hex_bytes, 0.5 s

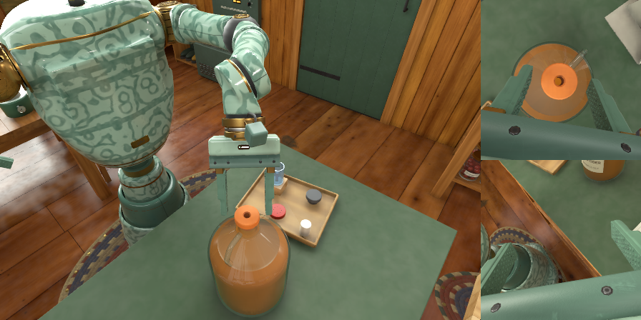R -439 342 323, 71 65 27, 31 5 -95, 110. L -9 385 295, -1 85 -53, -100 0 2, 64. Base. Camera 662, -3 68 73, 100 5 0

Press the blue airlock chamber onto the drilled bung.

8008008008008008000004476CC53E8808657326BA800800800
